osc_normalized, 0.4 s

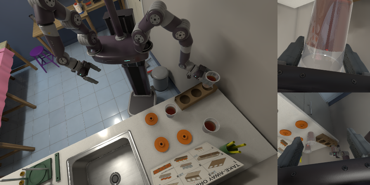R 288 -117 347, -5 53 -85, -100 -8 1, 94. L 202 661 165, 42 85 -32, -90 44 -1, 80. Base. Camera 781 347 998, -48 -21 -85, -11 98 -18

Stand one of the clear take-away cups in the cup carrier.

[0.000, -0.002, 0.000, 0.000, 0.000, 0.000, -1.00, -0.005, 0.008, -0.048, 0.000, 0.000, 0.000, -0.65, 0.000, 0.000, 0.000]
